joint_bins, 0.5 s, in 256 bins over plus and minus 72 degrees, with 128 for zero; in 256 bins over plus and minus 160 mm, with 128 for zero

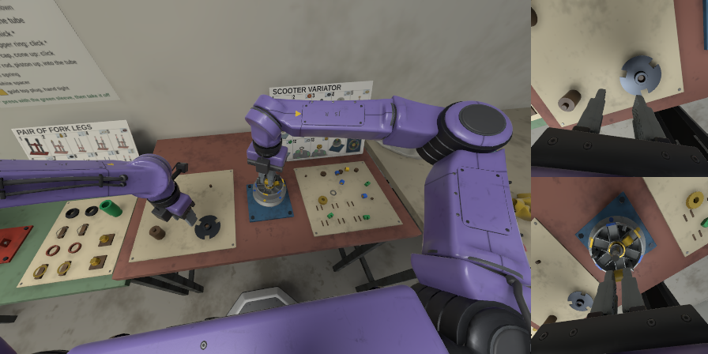R joints 110 32 78 106 75 103 67, 447 -65 168, 0 -1 -100, -46 -89 1, 13. L joints 146 40 30 130 -48 -64 -133, 390 191 101, 2 -1 -100, -51 -86 0, 42. Torso joints 703. Base. Head -9 53. Camera 124 -10 605, 60 -9 -79, -15 -99 0

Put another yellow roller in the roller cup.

125 128 126 129 126 124 131 0 128 128 128 128 128 128 128 113 128 128 128 128 128 128
